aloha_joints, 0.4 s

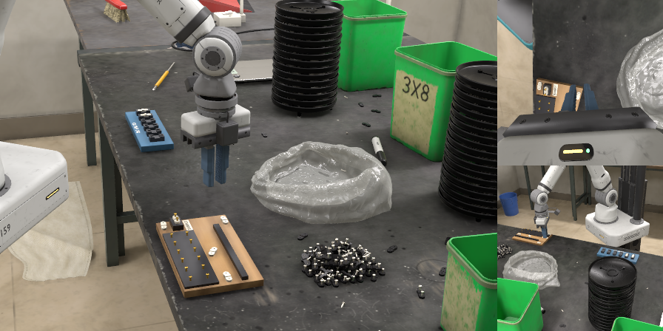R joints -9 21 112 0 47 46, 525 75 836, -1 0 -100, 60 80 -1, 14. Torso joints 356. Camera 919 -1003 1385, -27 87 -42, 95 31 3
[-0.158, 0.364, 1.963, 0.003, 0.825, 0.796, 0.13, 0.356]

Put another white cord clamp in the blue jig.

[-0.082, 0.449, 1.899, 0.003, 0.799, 0.971, 0.13, 0.356]
